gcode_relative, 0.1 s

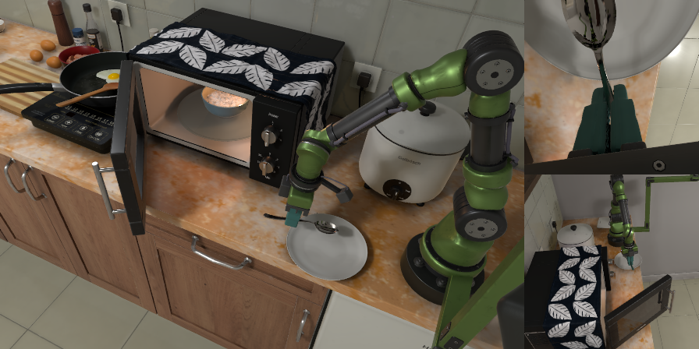R 337 96 75, 9 3 -100, -30 95 1, 7. Camera 149 651 768, 32 -65 -69, -87 -49 6

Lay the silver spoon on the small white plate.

G91 G1 X-13.1 Y-0.7 Z-4.1 A0.2 B-0.4 C2.1 S0.0
